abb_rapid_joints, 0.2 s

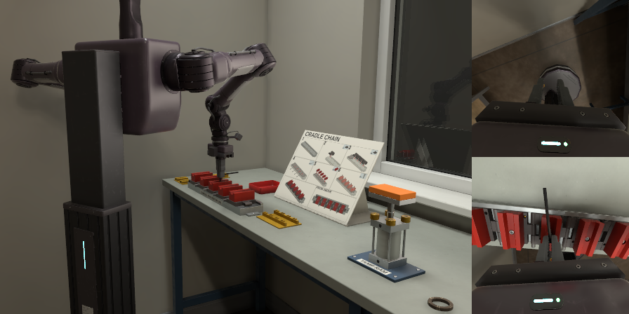R joints 100 12 -125 91 -57 9 9, 472 -49 99, 1 -1 -100, -35 -94 0, 4. L joints 80 97 -96 132 -77 -10 -21, 285 370 141, -1 0 -100, 57 -82 0, 26. Torso joints 791. Base. Camera -977 -970 471, 85 50 -17, 51 -86 0
T_ROB_R: MoveAbsJ [100.4,12.1,-125.2,91.2,-57.0,8.9,8.9], vmax, fine, tool0;
T_ROB_R: g_MoveTo 4.3;
T_ROB_L: MoveAbsJ [79.7,96.8,-96.2,131.9,-77.0,-10.1,-21.4], vmax, fine, tool0;
T_ROB_L: g_MoveTo 25.6;
Set_torso [791.4];
Set_base [0.0,0.0,0.0];

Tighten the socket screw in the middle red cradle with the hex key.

T_ROB_R: MoveAbsJ [103.0,10.0,-129.1,91.8,-53.0,11.1,-14.6], vmax, fine, tool0;
T_ROB_R: g_MoveTo 0.4;
Set_base [-0.1,-0.2,0.0];
